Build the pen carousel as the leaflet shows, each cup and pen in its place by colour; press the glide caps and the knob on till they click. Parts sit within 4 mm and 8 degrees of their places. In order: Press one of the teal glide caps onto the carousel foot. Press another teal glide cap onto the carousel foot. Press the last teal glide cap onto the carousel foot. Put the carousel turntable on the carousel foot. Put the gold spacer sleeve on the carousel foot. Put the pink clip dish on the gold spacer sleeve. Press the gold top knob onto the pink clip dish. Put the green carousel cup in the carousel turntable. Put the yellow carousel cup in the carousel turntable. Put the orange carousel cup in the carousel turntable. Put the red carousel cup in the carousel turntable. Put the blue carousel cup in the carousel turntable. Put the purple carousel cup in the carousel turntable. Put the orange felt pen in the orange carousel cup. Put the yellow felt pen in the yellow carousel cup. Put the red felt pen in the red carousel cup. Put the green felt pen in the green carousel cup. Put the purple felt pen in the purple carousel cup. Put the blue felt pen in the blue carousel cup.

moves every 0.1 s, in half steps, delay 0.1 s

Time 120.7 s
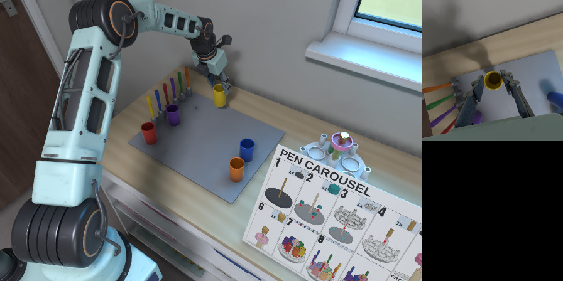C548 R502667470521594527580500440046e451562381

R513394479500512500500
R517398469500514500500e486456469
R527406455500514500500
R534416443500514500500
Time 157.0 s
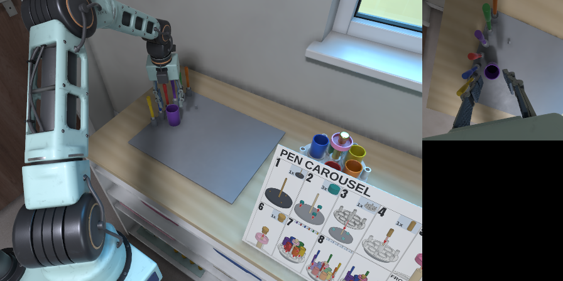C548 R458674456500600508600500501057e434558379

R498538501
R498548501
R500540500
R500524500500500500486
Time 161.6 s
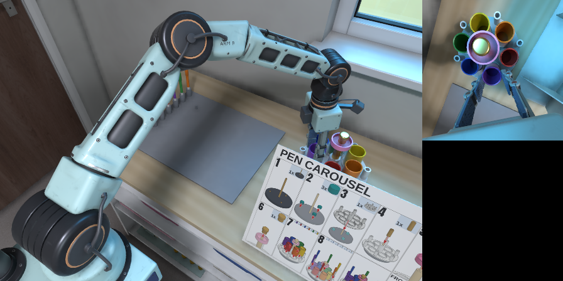C548 R570670395509600501510500400046e486568370

R499516498
R500512500
R500512500
R500510500
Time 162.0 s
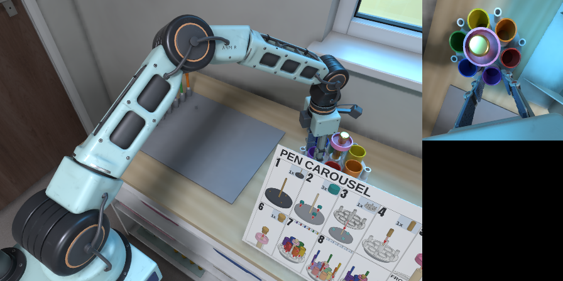C548 R570674395509600501510500400046e487570371

R499508498
hold
hold
R500498500
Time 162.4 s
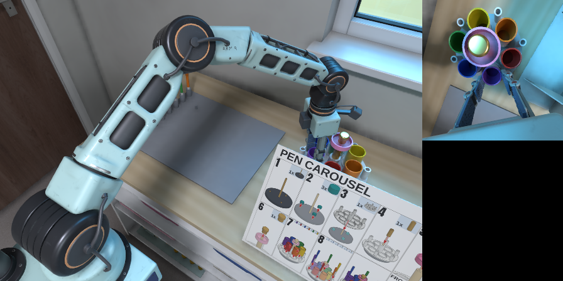C548 R570675395509600501510500400046e487570371

R500488500
R500478500
R500474500
R500484500
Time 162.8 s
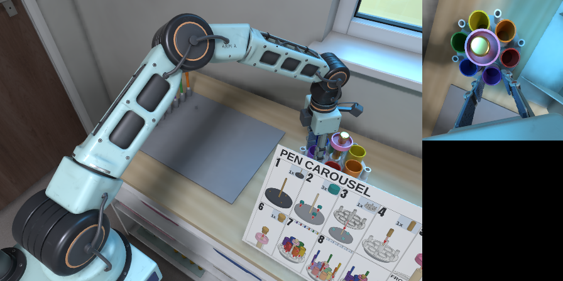C548 R570672395509600501510500400046e487569371

hold
hold
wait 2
R502506499
R502512499
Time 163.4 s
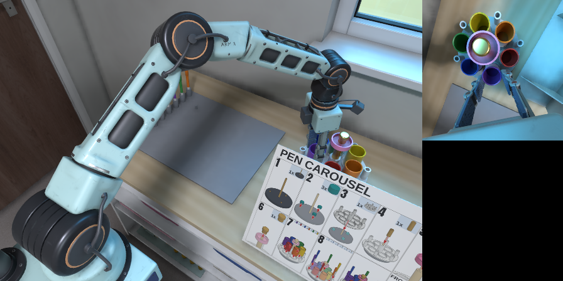C548 R570670395509600501510500400046e486568370

R501514502
R501510502
R500510500
R500512500
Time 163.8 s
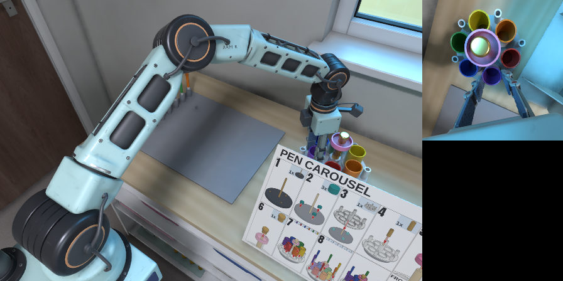C548 R570673395509600501510500400046e487569371

R500512500
R500510500
R499506498
hold
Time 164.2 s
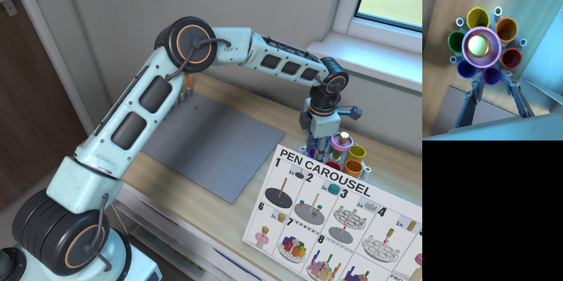C548 R570675395509600501510500400046e487570371

R500502500
hold
R500502500500500500510
R500502500500500500508
hold
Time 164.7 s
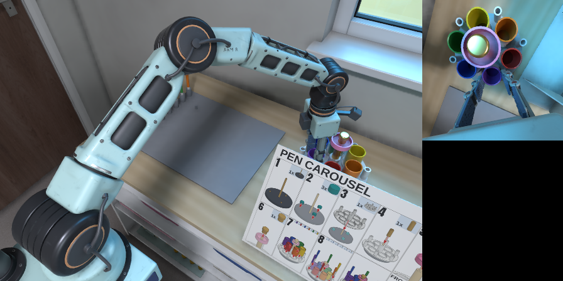C548 R570676395509600501510500400048e487570371

R500498500
R500494500
R500472500e493492500
R498448504500498500500e486480497
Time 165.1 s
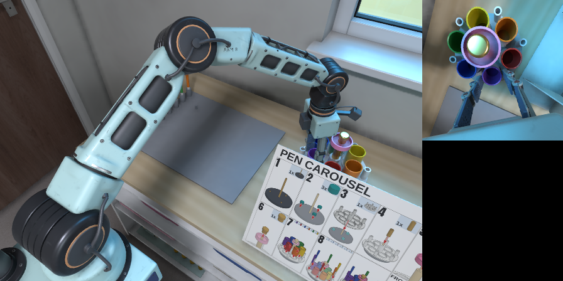C548 R570675395509600501510500400054e487570371

R489424512501494497500e476462492
R477412523501488497500e463452492
R458422541499484496500e451454499
R442440557501484494500e443460505
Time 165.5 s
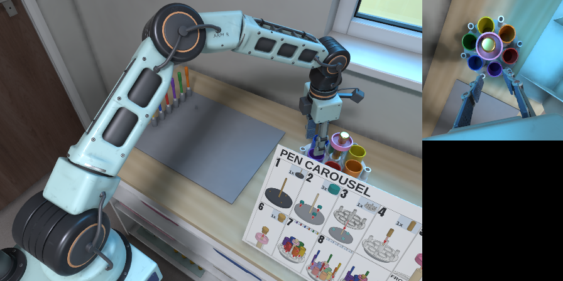C548 R568660398510599502515500401054e482563370

R432460571501482494500e438470508
R429474573501480494500e440478512
R429488573501480494500
R427496574503480493500
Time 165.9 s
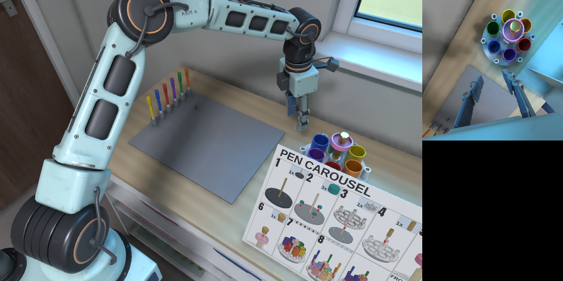C548 R554651412515599504528500404054e469556371

R425500575503478493500
R425500575503476493496
R425502578504476495500
R425502575504476495487
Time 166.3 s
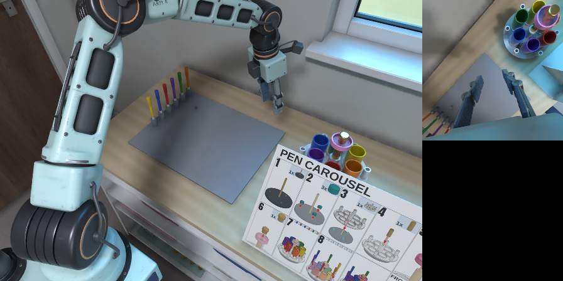C548 R538650428519598509543500410054e457553373

R425502575505476494500e454502510
R425502575505476494487
R425502575505476494500
R427502574505476494488
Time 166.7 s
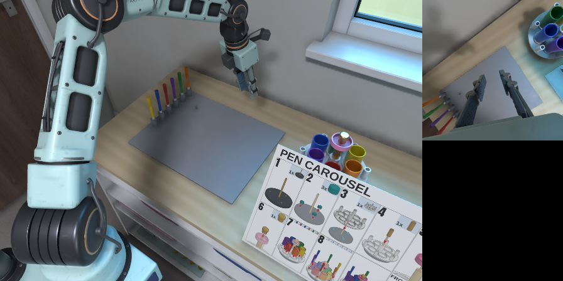C548 R522651444521597515559500419035e448553375

R425502575505476494500
R426502577505476494500
R424502576507476495500
R425500575507478495500
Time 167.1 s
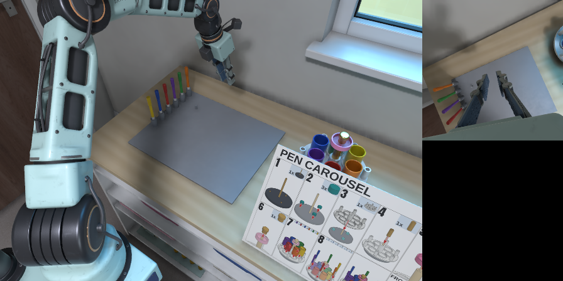C548 R504651463522595524574499433023e440556378

R425500575507478495500e472522516
R425502575507478495500e475526517
R427502574508480497500e481530518
R424502576506480498500
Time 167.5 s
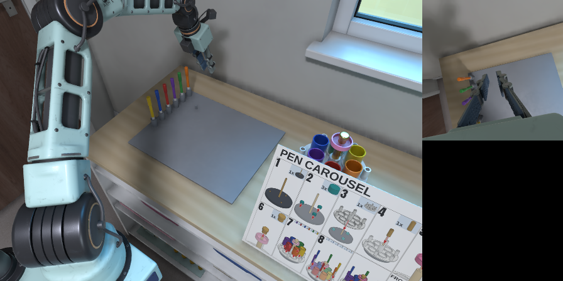C548 R489651477521593530583499444023e436560381

R425506575506482498500
R431514569506486498500
R450524551504490499500
R468528531504492499500
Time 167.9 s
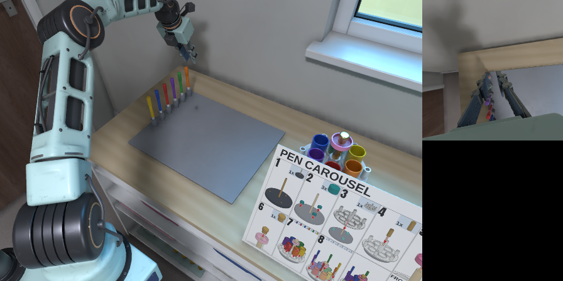C548 R474653493518591536589500455023e433570386

R489518512
R497506502
hold
hold
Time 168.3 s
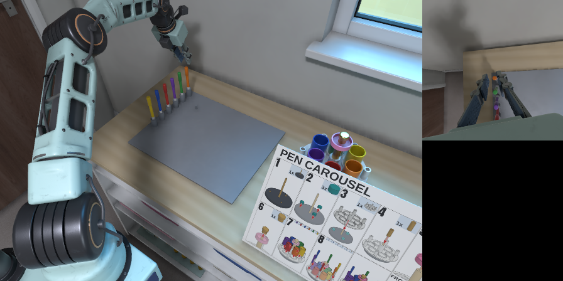C548 R469657497518591539591500458023e432574388

R501528502
R500554500
R500558500
R500538500500498500485
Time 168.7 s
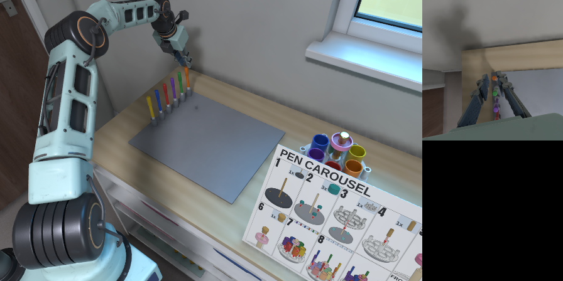C548 R469663497517591538591500458023e432576389

R500520500
R500508500
hold
hold
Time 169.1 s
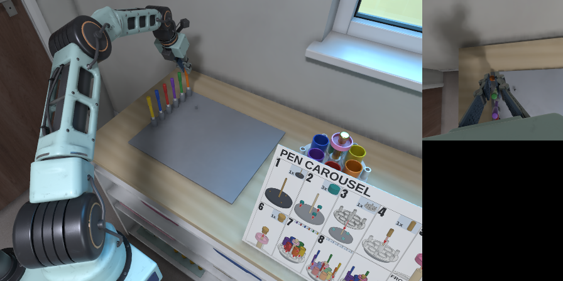C548 R469668497517591539591500459012e433578390

R500474500
R500444500
R502412499500502500500
R503402498
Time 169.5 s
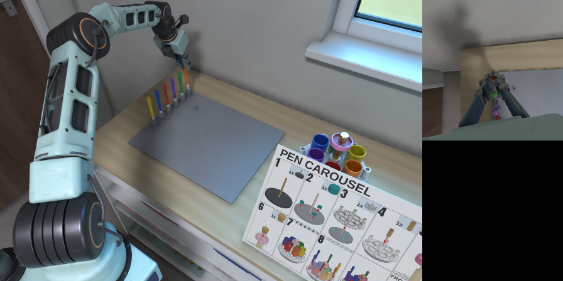C548 R469662497517591539591500459012e433576389

R505392497500504500500
R512392489500506500500e502468484
R524400481500506500500e505466482
R534406472500506500500e514458481
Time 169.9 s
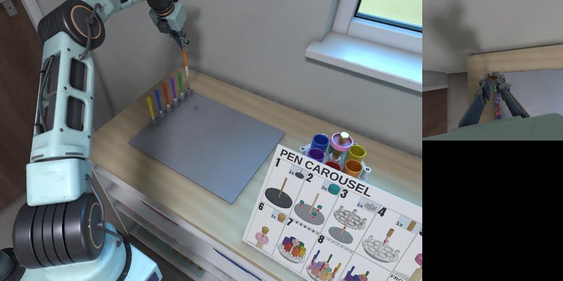C548 R471640496518590538590500456012e433568385

R551418461500506500500e516454474
R561432451500506500500e515452473
R573450443497508499500
R576466438497508499500
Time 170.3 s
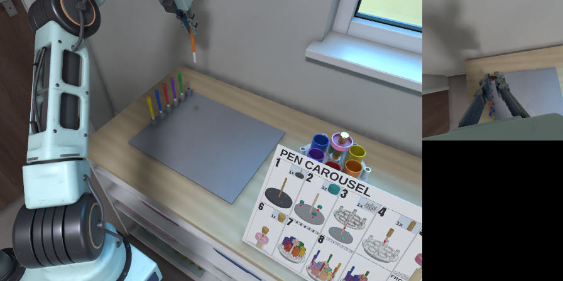C548 R483620486520590538588501452012e437555377

R581482435500508500500
R583490434500508500500
R583496434499508498500
R586500431499508498500
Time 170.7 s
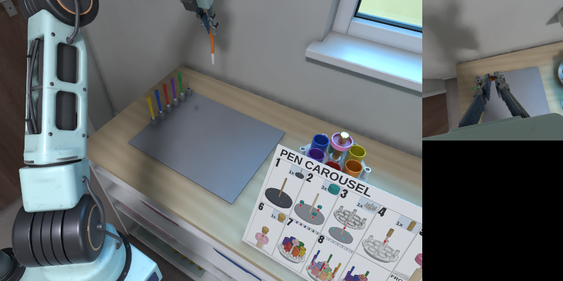C548 R498616474522591537585501447012e440548372

R584500431500508500500
R585498433500508500500
R585500433497510499500e525488483
R583500434497510499500e524492486
